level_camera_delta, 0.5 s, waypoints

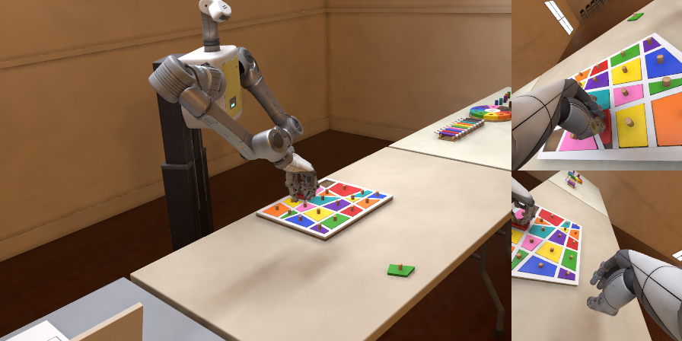R 100 702 1589, 0 100 0, 94 0 35, 23, tips 15 31 134, 26 70 135, 7 70 135, -11 43 71. L 127 837 1961, 0 100 -1, -92 0 40, 5, tips 17 -39 135, 26 -59 136, 6 -61 135, -11 -44 67. Base. Camera 892, -2 35 93, 100 7 0

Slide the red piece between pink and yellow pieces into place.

R500500500500500500499t500501500i500500500m500500500r500500499 L499494505500497500495t501495499i499502499m500502499r500500500 B500500500
